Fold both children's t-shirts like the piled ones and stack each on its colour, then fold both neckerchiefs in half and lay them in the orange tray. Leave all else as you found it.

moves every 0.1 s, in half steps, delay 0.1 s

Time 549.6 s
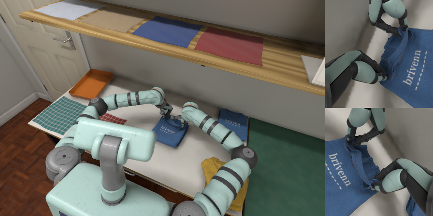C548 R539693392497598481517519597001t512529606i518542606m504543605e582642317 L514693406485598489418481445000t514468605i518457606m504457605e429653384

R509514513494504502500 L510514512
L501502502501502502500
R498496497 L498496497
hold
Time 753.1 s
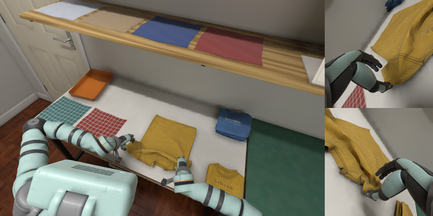C548 R530698330507598516515483597040t513513604i518565606m503566605e588655261 L465698360507599516441517421040t513487604i518434605m503434605e375650349

R508466557492494503500t500510499i500493499m500497500 L536462541493506504500t501489498i500506499m500504499
R508462567492494503500t500501500i500498500m500499500 L542458546493506504500t500498500i500502500m500502500
R507464569492492503500t500504499i500496499m500498500 L541462548492506503500t500493499i500504500m500503500
R508480571492494503500t500498500i500501500 L544478550492506503500t501481495i500513497m500508498
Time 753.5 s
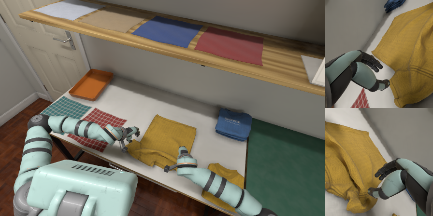C548 R532692343505599511511489599032t513518604i518561605m503563605e586651266 L472692369504599511438511423032t513482604i518438605m503437605e380647351

R507498572492494503500e476504544 L552498550492506503500t500497500i500502500m500501500
R508508574494494502500e473508546 L554508550492506503500t500507502i500496501
R509510576495494503500 L554510553495506503500
R509508576493494504500 L554510553495506503500
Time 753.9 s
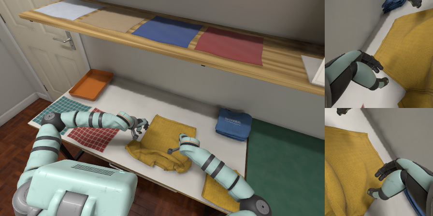C548 R534692359502600504506496600032t513517604i518561605m503562605e581651276 L484692381502600504434504425026t513478604i518440605m503439605e391647355

R507506569494494502500 L550506546494506502500
R504504538 L529504526
R499500510500500500500
hold
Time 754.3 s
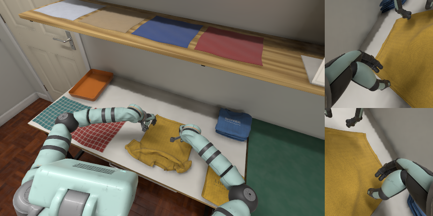C548 R535694371500600500502500600032t513517604i518561605m503562605e575653285 L492694389500600499431500427031t513482605i518439605m503439605e402650357

L498496497500500500500
hold
hold
hold
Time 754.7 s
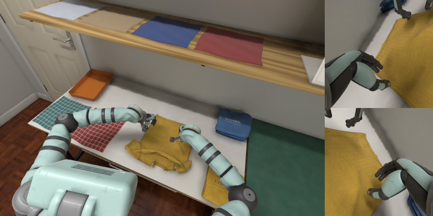C548 R535694371500600500503500600032t513517604i518561605m503562605e575653285 L492694389500600500431500428031t513482605i518439605m503439605e403650357

hold
B504499500
B514496500
B527493500
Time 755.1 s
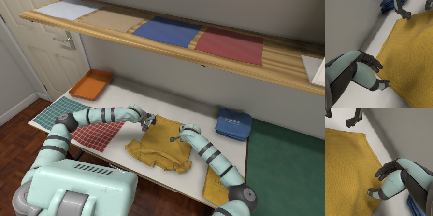C548 R535693372500600500503500600032t513517604i518561605m503562605e575653285 L493693389500600500431500427031t513482605i518439605m503439605e403650357

B538491500
B542489499
B541489499
B533492500
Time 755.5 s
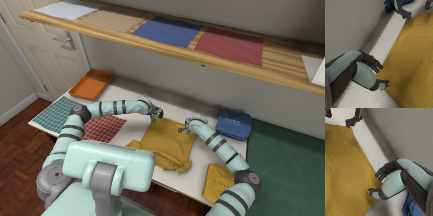C548 R548695389500600499503501600032t513517604i518561605m503562605e587653301 L506695407500600499431499428031t513482605i518439605m503439605e416650374

B520495500
hold
hold
hold
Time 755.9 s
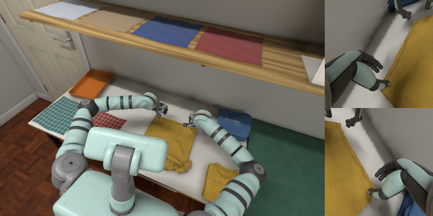C548 R551694392500600500503500600032t513517604i518561605m503562605e591653305 L508694410500600500431500428031t513482605i518439605m503439605e418649378

hold
hold
hold
hold
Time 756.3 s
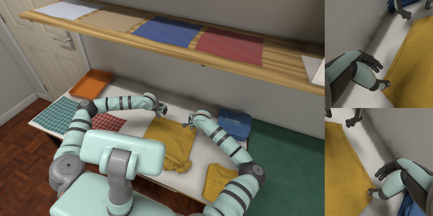C548 R551694392500600500503500600032t513517604i518561605m503562605e590653305 L508694410500600499431500428031t513482605i518439605m503439605e419650378

hold
hold
hold
R498522501 L500522500
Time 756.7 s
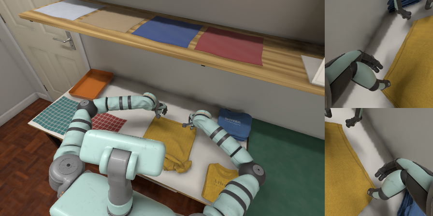C548 R551693392500600500503500600032t513517604i518561605m503562605e591653305 L508693410500600500431500428031t513482605i518439605m503439605e418650378

R499546503 L501546502
R499554503 L501554502
R497550502 L501550502
R497534499 L500534500
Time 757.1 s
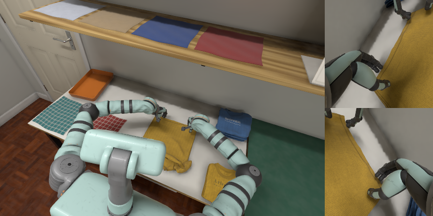C548 R551705393500600500503500600032t513517604i518561605m503562605e589660306 L509705410500600499431500428031t513482605i518439605m503439605e419656377

R499516498 L498516497
R501508497 L498508497
R501506497 L499508498
R499504498 L499504498
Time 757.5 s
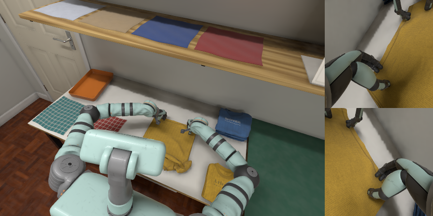C548 R551708393500600500503500600032t513517604i518561605m503561605e589661306 L508708410500600500431500428031t513482605i518439605m503439605e419658377

L500502500
R503500508m500500501 L504502509t500501499
R508500519 L508502519
R511500524 L508502523
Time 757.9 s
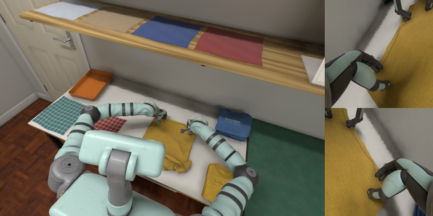C548 R551708395500600500503500600031t513517604i518561605m503560605e588662307 L509708412500600500431500428032t513483604i518439605m503439605e421659377

R511500524t500500501m501502501 L509502525t499500500m500499501
R511500524i500500501 L509500525
R511502524m500503502 L509500525t499499500
R511502524t499501500m500503501 L509502525i500498501m500498501
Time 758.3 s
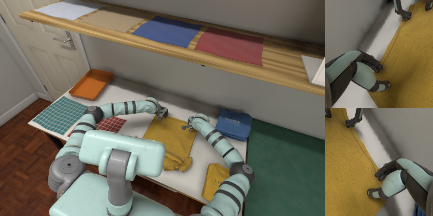C548 R554708400500600500503500600032t513516605i518561605m504560605e586662309 L511708417500600500431500428031t513484604i518440605m504440605e424659377

R511502524i500501500m500504501 L509502525
R511502524 L509502525
R513502523i500502500 L511502524t500499501m500497501
R511502524t500501500m499503501 L509502525i500497500
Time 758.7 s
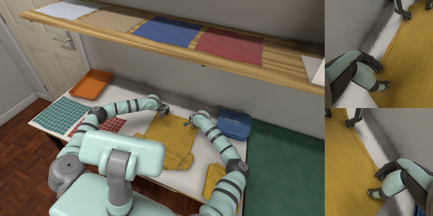C548 R556708405500600500503500600032t512517605i518561606m504561605e582662312 L513708423500600500431500428031t512483604i518440606m504439605e428659377

R511502524 L509502525
R511502524 L509502525t500499500
R511502524 L511502524
R511502524t500501499 L509502525
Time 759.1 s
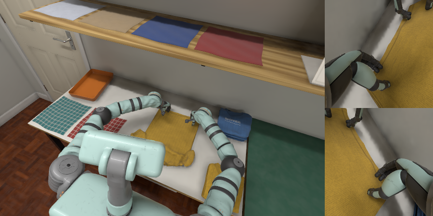C548 R558708411500600500503500600032t512517605i518562606m503561605e578662316 L516708429500600499431500428032t512483605i518438605m504439605e434659376

R510502522 L507502522
R506502513 L505502511t500499499
hold
Ri500501499
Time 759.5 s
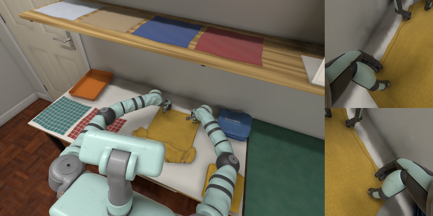C548 R560708415500600500503500600031t513518604i518562606m503561605e574661319 L517708432500600500431500428031t513482604i518438605m504439605e439659376

Rm500503501
R501500497t500497500i500503499m500506501 L500500500t500503500i500497500m499495500
R499488496t500496500i500503500 L499488498m499494500
R498476494i500502501m500506501 L499476498t501503500i500497500
R495468492i500500501m500502501 L499468498t500502500i500499500m500499500
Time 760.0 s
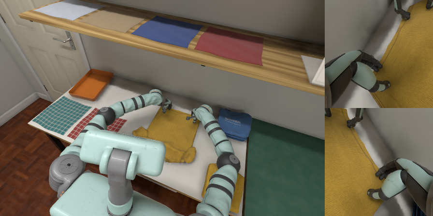C548 R560706415500600500503500600039t512515604i518565605m503567606e575660318 L517706433500600500431500428038t513485604i518435605m503433605e439658376

R491466487500498500500m500498499 L497466495503502501500i500501500m501502500
R474472467500492500500 L492476495507512500500
R452478448500484500500m500497499e531494478 L492486498511524498500
R445482441500482500500e530494476 L491490501512530497500m500501500
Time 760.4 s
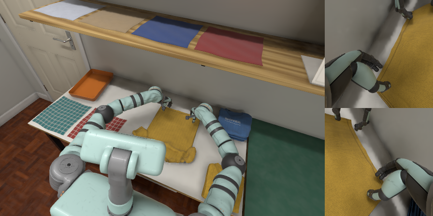C548 R556701410500600500498500600038t512514604i518564605m503565605e578659316 L517702433500600503426502432037t513486604i518436605m504435605e437657376

R442484440498480501500e525496479 L491492501512532500500
R442484440498480501500 L490490499512530500500
R443482439498480501500 L488492500513530498500
R443480439498480501500 L489490502513530498500
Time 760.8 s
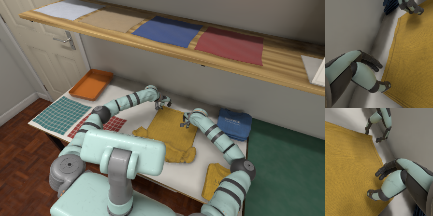C548 R542697395500600501482500598037t512514604i518564605m503564605e587657309 L515700434504599514411509455037t513486604i518436605m504436605e431659377

R442482440498482501500 L490490499513530498500
R442482440498482501500 L488492500513530498500
R439484444498480501500 L489492502512530500500
R423490469498480501500 L489494502511528502500
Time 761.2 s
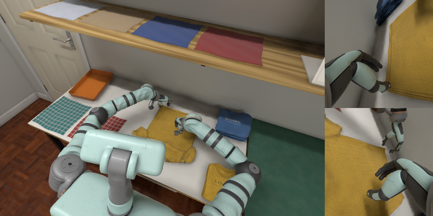C548 R529694382500600500468500595037t512514604i518564605m503564605e589655307 L513699435509597522403514478037t513486604i518436605m504436605e429661377

R407498496498482501500 L488498500511526502500
R399504511500482500500 L489500502511526502500
R398504512500482500500 L489500502510526505500
R400502508500482500500 L489498502512524507500
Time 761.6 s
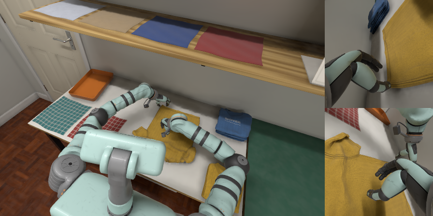C548 R510695383500600500457500590037t512514604i518564605m503564605e581656315 L511699436511596527401512497037t513486604i518436605m504436605e429662376

R402502507501482502500 L491496501513524506500
R402502507501482502500 L490496499512526504500
R401502510501482502500 L488498500512526504500
R401502510501482502500 L488500503510524505500
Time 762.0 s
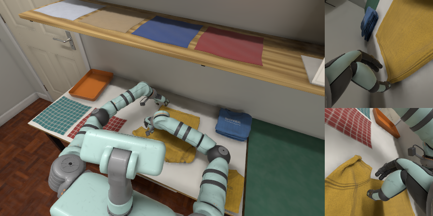C548 R488696386500600500444501583037t512514604i518564605m503564605e565657325 L509699437514593534402508518037t513486604i518436605m504436605e430663376

R409502507500482500500 L491498501510522505500
R445500503 L496496498507514503500
R483496499503498501500
hold
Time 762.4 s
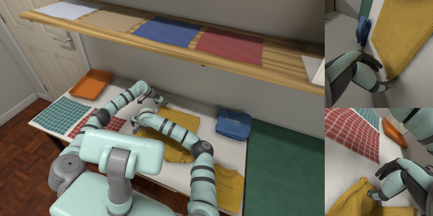C548 R472697387501600499437501577037t512514604i518564605m503564605e549657330 L507699439516591537405504531037t513486604i518436605m504436605e432663376

hold
R503498498
L498496497
R503498498
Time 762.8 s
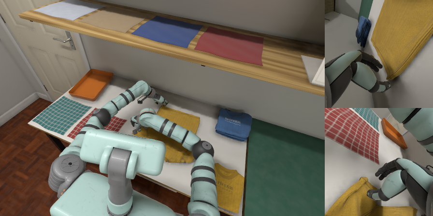C548 R472697387500600500437500577037t512514604i518564605m503564605e550658330 L507699439516591537405504531037t513486604i518436605m504436605e432663376

L498496494
hold
hold
hold
R499508503501500502500 L499506496
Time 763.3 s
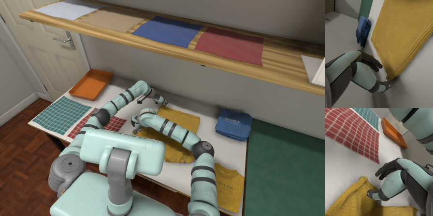C548 R473697388500600500437500577037t512514604i518564605m503564605e550658330 L507699438516591537405504531037t513486604i518436605m504436605e431663376

R497520507 L498514494501500497500e504506499
R497524509504500502500 L498518494499500496500e503508498
R495524508 L498518494497500495500
R495524508504500502500 L498518494
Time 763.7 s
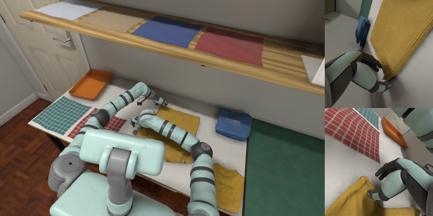C548 R472702390499600501437498577037t512514604i518564605m503564605e548662330 L507703438518591537405506531037t513486604i518436605m504436605e431665375

R495522508 L498516494499500496500
R498516504 L499512496
R500508500 L501506497
R501506497 L499502496
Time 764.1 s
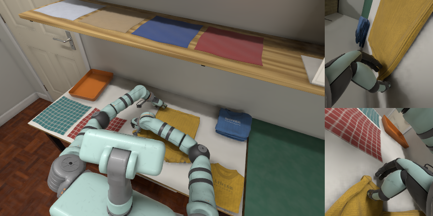C548 R471706392498600502437497577037t512514604i518564605m503564605e547664329 L507707438520591536405509531037t513486604i518436605m504436605e430667375

R502506496 L499500496
R502504496 L499502496
R501504497 L499502496
Rt500500501
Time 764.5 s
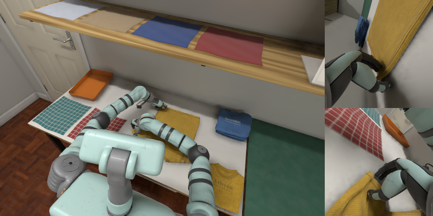C548 R471708392498600503437497577037t512514604i518564605m503564605e547665329 L507708438520591536405509531037t512486604i518436605m504436605e431668375

L501500497t501500501
Rt501500501
hold
hold
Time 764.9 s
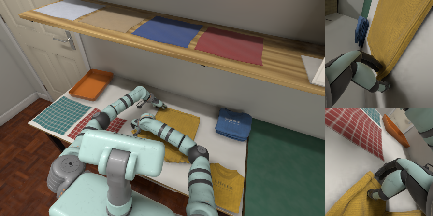C548 R471708391498600503437497577037t512515605i518564605m503564605e546665329 L507708438520591536405509531037t512485605i518436605m504436605e431668375

Lt502500500
Rt501503500i500497500m500497500 Lt501497500i500503500m500503500
R502502496t501506500i500494500m500495500 L502502496t501495500i500505500m500505500
R504502495m500495500 L505502497t501495500i500505500m500505500
R506502494i500494500m500495500 L507500496t502495500i500505500m500505500
R506502494t501505500i500494500m500495500 L507500496t502495500i500505500m500505500
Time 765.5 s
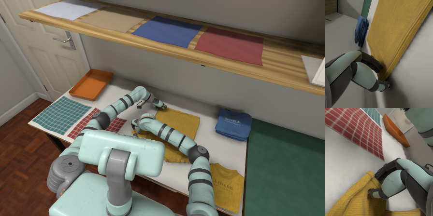C548 R471708391498600502437497577029t512518605i518559606m503560605e547665329 L507708437520591536405509531031t511483605i518440605m504440605e431668375

R504502495t500505500i500494500m500495500 L507500496t502495500i500505500m500505500
R504502495t500505500i500494500m500495500 L507500496t502494500i500505500m500505500
R503502493t500505500i500494500m500495500 L506500494t502494500i500506500m500505500
R503502493t500505500i500494500m500495500 L506500494t501494500i500506500m500505500
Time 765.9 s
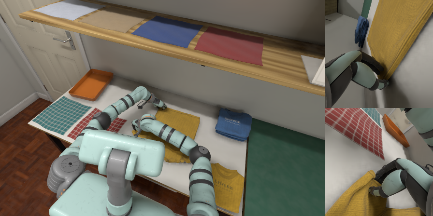C548 R472708390498600503437497577017t512523605i518551606m503553605e548666329 L508708437520591536405509531019t511478605i518446606m504447605e432668375

R506502494t501506500i500493500m500495500 L505500497t501494500i500506500m500505500
R506502494t501506500i500493500m500495500 L505500497t501494500i500506500m500505500
R504502495t500506500i500493499m500495500 L505500497t501494500i500506500m500505500
R504502495t500506500i500492498m500495500 L505502497t500494500i500507500m500506500
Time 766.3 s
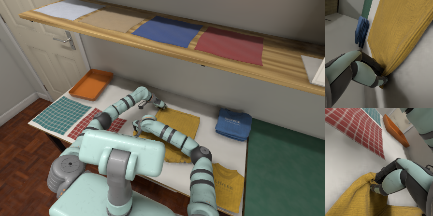C548 R473708389498600503437497577006t512528605i518546606m503548605e549666328 L510708437520591536405509531007t512472605i517452606m504452606e433668374

R504502495t500506500m500494500 L504502495t500494500i500507499m500506500
R504502495t500506499i500497499m500494499 L502502496t500493499i500507498m500506499
Ri499496499m500497499 L503502498t501489496i500507497m500503498
Rt503521492i497486494m501493496 Lt503473488i498518492m501509495
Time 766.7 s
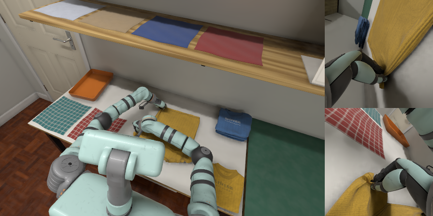C548 R473708388498600503437497577000t512531606i519543606m503543607e551666328 L510708436520591536405509531000t512470606i518457606m503458606e434668374

Rt505534483i496477488m502488493 L501502497t505461478i497526485m501513492
Rt507543473i494471482m502484490 Lt506458473i496529482m501515491
hold
hold
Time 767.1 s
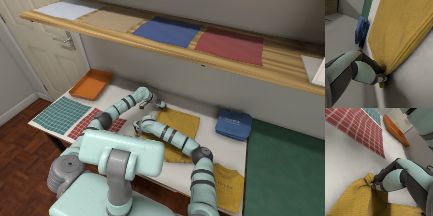C548 R474708388498600503437497577000t510532605i518540605m502542606e551666328 L511708436520591536405509531000t513469605i518457606m504460605e434668374

Lm501512492
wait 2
R503490498500496500500 L499496498
R505476497500492500500 L499490498
R504468495500492500500 L499484498
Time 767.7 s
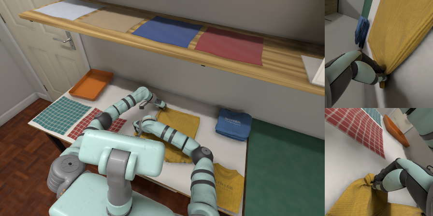C548 R474708388498600503436497577000t511533605i518540605m503543606e551666328 L510708436520591536405509531000t513469605i518457606m504460605e433668374

R506466494500492500500 L501480497
R507468493500492500500 L501482494501500502500
R509468492500492500500 L503484493
R510470493500492500500 L504484495
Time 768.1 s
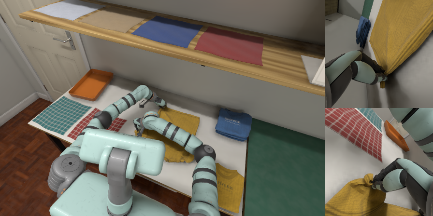C548 R475700387498600502430497572000t511533605i518540605m503543606e554661328 L511705437520591536405508531000t513469605i518457606m504460605e433666375

R511472495500492500500 L504484495
R514472493500490500500 L506486494
R518474491500490500500 L506486494
R517474489498492501500 L507486493
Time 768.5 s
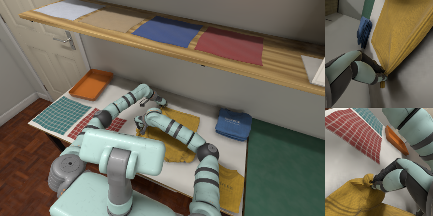C548 R477695387498600502426497567000t511533605i518540605m503543606e556659328 L512703437520591536405508531000t513469605i518457606m504460605e434665375

R515474490497492499500 L507486493
R518476491499492498500 L506488494501500502500
R521480489500492500500 L507488493
R523480487500492500500 L507488493
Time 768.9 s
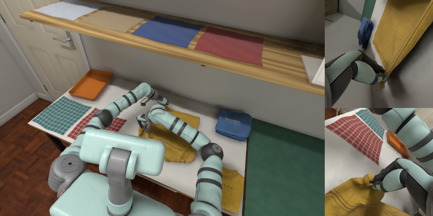C548 R481690385498600501422498563000t511533605i518540605m503543606e559657327 L513700436519591536405508531000t513469605i518457606m504460605e434664375

R523480487500492500500 L507488493
R524482489500492500500 L509490492
R524486489500492500500 L510492493
R525486486499492498500 L508492495
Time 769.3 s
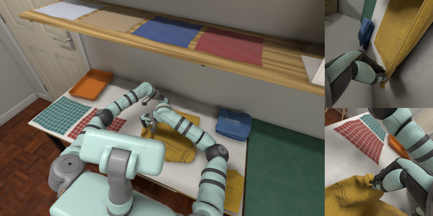C548 R486687383498600501418497558000t511533605i518540605m503543606e564656326 L515699435519591536405507531000t513469605i518457606m504460605e436663375

R525486486499492498500 L509492492501500502500
R526490488500492500500 L509492492
R525492486500492500500 L509492492
R527494487499492498500 L511494491
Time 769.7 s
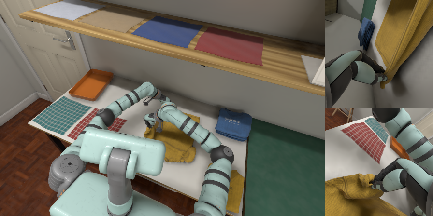C548 R492684381498600501415498552000t511533605i518539605m503543606e568655323 L517698435518591537405507531000t513469605i518457606m504460605e437662375

R527494487499492498500 L509494492
R527496487500492500500 L509496492
R525498486500490500500 L509498492
R526500485500492500500 L509498492
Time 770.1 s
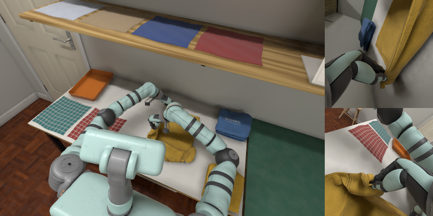C548 R498684378499600501412498547000t511533605i518539605m503543606e573655321 L520697433518591537405507531000t513468605i518457606m504460605e439661375

R527502487499492498500 L509498492501500502500
R526504488499492498500 L509500492
R523506487500492500500 L509500492
R523508487500492500500 L507500493
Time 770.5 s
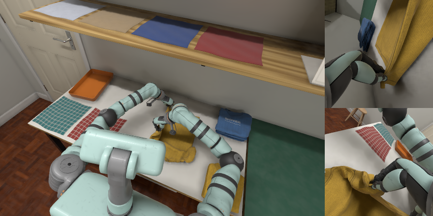C548 R504685376499600501409499541000t511533605i518539605m503543606e577657318 L522698433517591537405506531000t513468605i518457606m504460605e441661375

R526508488499492498500 L507500493
R523512487499490498500 L506502491
R521514489500492500500 L506504491
R520514490500492500500 L507504493
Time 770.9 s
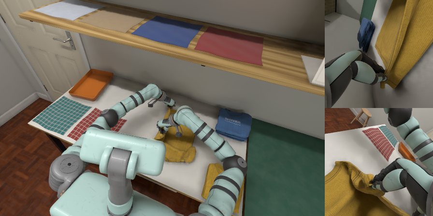C548 R509688374499600500406499535000t511533605i518539605m503543606e580659315 L524699432517591537405506531000t513468605i518457606m504460605e442662374

R520514490500492500500 L506504494501500502500
R520514490499492498500 L505504492
R517518489499492498500 L505504492
R513520491500492500500 L505504492
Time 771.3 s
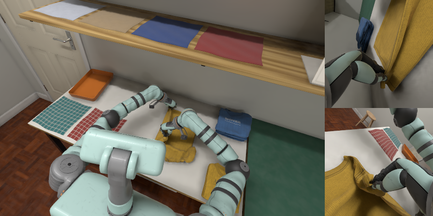C548 R514691372499600500404499529000t511533605i518539605m503543606e582662312 L526701431517591537405505531000t513468605i518457606m504460605e444662374

R513520491500492500500 L503506493
R514520493500492500500 L503508493
R510522493499492498500 L503508493
R508524495499492498500 L501508494501500502500
